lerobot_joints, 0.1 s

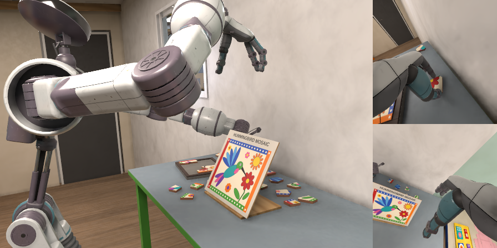R joints 107 54 -56 113 -107 101 -129, 648 -244 547, 0 0 -100, 100 0 0, 119, tips 21 -14 152, 30 130 154, 6 130 155. L joints 88 27 -91 55 45 -87 134, 911 337 28, 24 1 -97, 6 -100 1, 25, tips 21 -27 153, 22 -90 155, 9 -55 93. Torso joints 532. Base. Camera 221 -1223 538, 23 96 -16, 97 -24 -6
{"right_j1.pos": 107.0, "right_j2.pos": 54.0, "right_j3.pos": -56.0, "right_j4.pos": 112.5, "right_j5.pos": -106.7, "right_j6.pos": 101.3, "right_j7.pos": -129.1, "right_grip.pos": 100, "right_thumb_x.pos": 21.3, "right_thumb_y.pos": -13.6, "right_thumb_z.pos": 151.9, "right_index_x.pos": 30.0, "right_index_y.pos": 129.6, "right_index_z.pos": 153.6, "right_middle_x.pos": 5.7, "right_middle_y.pos": 130.3, "right_middle_z.pos": 154.5, "left_j1.pos": 88.1, "left_j2.pos": 26.7, "left_j3.pos": -91.3, "left_j4.pos": 54.7, "left_j5.pos": 45.4, "left_j6.pos": -86.5, "left_j7.pos": 133.9, "left_grip.pos": 21, "left_thumb_x.pos": 21.2, "left_thumb_y.pos": -26.7, "left_thumb_z.pos": 152.9, "left_index_x.pos": 22.1, "left_index_y.pos": -89.7, "left_index_z.pos": 154.9, "left_middle_x.pos": 8.9, "left_middle_y.pos": -54.7, "left_middle_z.pos": 92.7, "t1.pos": 531.7, "forward.pos": 0.0, "left.pos": 0.0, "turn_left.pos": 0.0}

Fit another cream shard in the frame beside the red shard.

{"right_j1.pos": 107.1, "right_j2.pos": 53.9, "right_j3.pos": -56.0, "right_j4.pos": 112.4, "right_j5.pos": -106.8, "right_j6.pos": 101.3, "right_j7.pos": -129.1, "right_grip.pos": 100, "right_thumb_x.pos": 21.2, "right_thumb_y.pos": -13.5, "right_thumb_z.pos": 151.9, "right_index_x.pos": 30.0, "right_index_y.pos": 129.5, "right_index_z.pos": 153.6, "right_middle_x.pos": 5.7, "right_middle_y.pos": 130.2, "right_middle_z.pos": 154.5, "left_j1.pos": 88.0, "left_j2.pos": 26.6, "left_j3.pos": -91.3, "left_j4.pos": 54.5, "left_j5.pos": 45.3, "left_j6.pos": -86.4, "left_j7.pos": 133.9, "left_grip.pos": 21, "left_thumb_x.pos": 21.2, "left_thumb_y.pos": -26.0, "left_thumb_z.pos": 153.1, "left_index_x.pos": 21.5, "left_index_y.pos": -89.1, "left_index_z.pos": 154.8, "left_middle_x.pos": 8.8, "left_middle_y.pos": -54.3, "left_middle_z.pos": 92.3, "t1.pos": 531.4, "forward.pos": -0.1, "left.pos": -0.1, "turn_left.pos": 0.0}
